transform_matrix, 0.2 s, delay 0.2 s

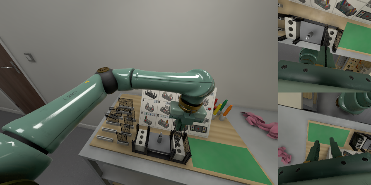R 434 -327 281, -1 0 -100, -58 81 0, 29. L 438 -25 206, 1 1 -100, 20 -98 -1, 2. Base. Camera 150 35 546, 76 33 -56, 39 -92 0
right matrix: -0.815 -0.580 -0.009 0.434 -0.580 0.815 -0.003 -0.327 0.009 0.003 -1.000 0.281; gripper: 0.029
left matrix: 0.980 0.201 0.012 0.438 0.201 -0.980 0.009 -0.025 0.014 -0.006 -1.000 0.206; gripper: 0.002
base: 0.000 0.000 0.000

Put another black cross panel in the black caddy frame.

right matrix: -0.815 -0.580 -0.010 0.434 -0.580 0.815 -0.003 -0.327 0.009 0.003 -1.000 0.280
left matrix: 0.982 0.191 0.002 0.439 0.191 -0.982 0.008 -0.021 0.004 -0.007 -1.000 0.199; gripper: 0.000
